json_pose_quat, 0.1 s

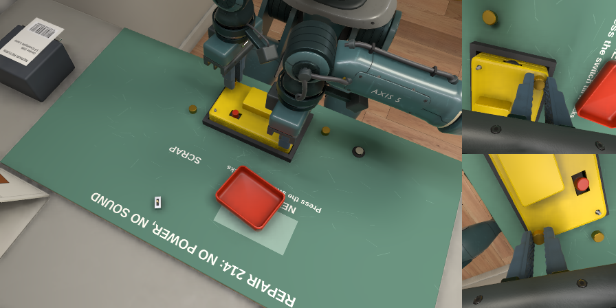R 332 -78 61, 0 0 -100, 98 -18 0, 14. L 407 70 61, 0 0 -100, 100 0 0, 15. Base. Camera 756 134 617, -43 -22 -88, -46 89 0
{"right": {"position": [0.332, -0.078, 0.061], "rotation": [0.000, -0.769, -0.639, -0.003], "gripper": 0.014}, "left": {"position": [0.407, 0.070, 0.061], "rotation": [0.001, -0.707, -0.707, 0.000], "gripper": 0.015}, "base": [0.000, 0.000, 0.000]}

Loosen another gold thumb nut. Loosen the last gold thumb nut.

{"right": {"position": [0.333, -0.077, 0.061], "rotation": [-0.001, -0.889, -0.458, -0.003], "gripper": 0.029}, "left": {"rotation": [0.001, -0.843, -0.538, 0.000], "gripper": 0.030}}
